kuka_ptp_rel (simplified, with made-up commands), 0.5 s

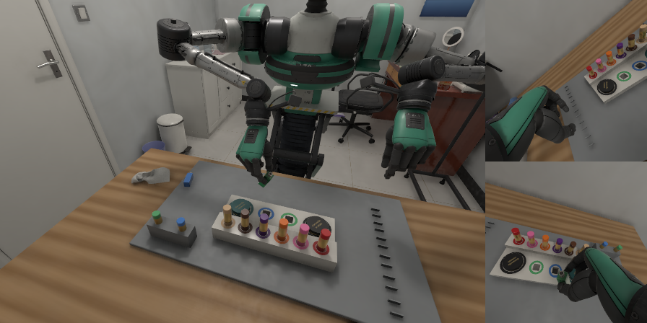R joints 100 40 -109 115 54 -62 110, 476 -35 914, -8 33 -94, 96 -24 -16, 6, tips 15 32 125, 15 62 125, 7 45 63, -10 42 56, -22 42 51. L joints 38 76 -35 136 51 -75 56, 426 243 971, -1 -1 -100, -100 -1 1, 15, tips 15 -26 125, 16 -68 126, 6 -43 74, -10 -40 66, -21 -39 60. Torso joints 273. Base. Camera 928 51 1292, -77 -26 -59, -32 95 0

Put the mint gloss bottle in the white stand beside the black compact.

R: PTP_REL {A1 -10.67, A2 -1.15, A3 2.04, A4 -7.98, A5 -17.66, A6 22.59, A7 5.47}
R: GRIP(0.0)
L: PTP_REL {A1 -0.04, A2 0.01, A3 -0.04, A4 0.03, A5 -0.06, A6 0.02, A7 0.05}
